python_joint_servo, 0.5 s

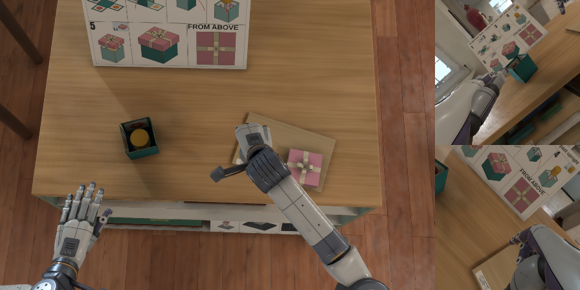R joints 97 43 -84 85 76 -69 31, 674 -210 817, 0 1 -100, 98 22 0, 66, tips 15 -8 124, 15 102 125, 6 44 74, -10 40 66, -22 39 59. L joints 63 52 -55 143 33 -91 66, 478 145 796, 37 -5 -93, -92 14 -37, 29, tips 56 -104 74, 27 -143 97, 5 -153 101, -17 -145 97, -40 -121 87. Torso joints 414. Base. Camera 330 -146 2023, 28 0 -96, 2 -100 1
right.servo_j([1.687, 0.756, -1.459, 1.479, 1.319, -1.200, 0.545])
right.gripper.move(0.066)
right.move_thumb(0.015, -0.008, 0.124)
right.move_index(0.015, 0.102, 0.125)
right.move_middle(0.006, 0.044, 0.074)
right.move_ring(-0.010, 0.040, 0.066)
right.move_little(-0.022, 0.039, 0.059)
left.servo_j([1.095, 0.900, -0.954, 2.501, 0.582, -1.593, 1.152])
left.gripper.move(0.029)
left.move_thumb(0.056, -0.104, 0.074)
left.move_index(0.027, -0.143, 0.097)
left.move_middle(0.005, -0.153, 0.101)
left.move_ring(-0.017, -0.145, 0.097)
left.move_little(-0.040, -0.121, 0.087)
torso.move(0.414)
base.move(0.000, 0.000, 0.000)

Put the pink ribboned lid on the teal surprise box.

right.servo_j([1.684, 0.955, -1.476, 1.545, 1.205, -1.274, 0.752])
right.move_little(-0.021, 0.039, 0.059)
left.servo_j([1.095, 0.899, -0.955, 2.501, 0.582, -1.596, 1.152])
left.move_thumb(0.056, -0.104, 0.075)
left.move_middle(0.004, -0.154, 0.101)
left.move_little(-0.041, -0.124, 0.084)
